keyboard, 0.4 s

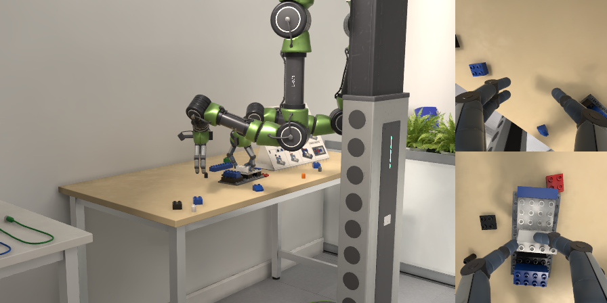R 60 473 2326, 6 99 14, 88 1 -47, 40, tips 0 -28 144, 12 12 139, -12 45 147. L -96 427 2085, 0 100 0, 5 0 100, 66, tips 0 42 146, 12 -41 147, -12 -41 147. Base. Camera 1310, 0 17 98, 100 0 0

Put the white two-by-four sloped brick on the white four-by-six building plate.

R> a2 w7 q1 x15
